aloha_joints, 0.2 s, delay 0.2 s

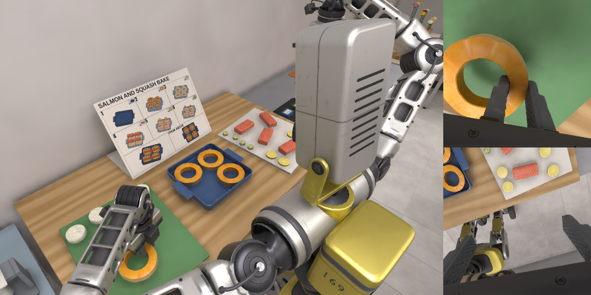R joints -5 138 37 82 -40 115 -157, 325 -325 424, 0 0 -100, 0 -100 0, 110. L joints 121 83 -120 131 -87 88 71, 312 319 70, 0 0 -100, 40 -92 0, 22. Torso joints 394. Base. Camera -89 412 755, 57 -50 -65, -64 -77 3
[2.106, 1.447, -2.087, 2.288, -1.519, 1.542, 1.233, 0.20, -0.085, 2.413, 0.640, 1.432, -0.701, 2.012, -2.746, 1.00, 0.394, 0.000, 0.000, 0.000]

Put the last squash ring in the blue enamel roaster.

[2.011, 1.039, -2.010, 2.209, -1.430, 1.404, 1.661, 0.11, -0.084, 2.413, 0.640, 1.433, -0.701, 2.012, -2.745, 1.00, 0.394, 0.000, 0.000, 0.000]
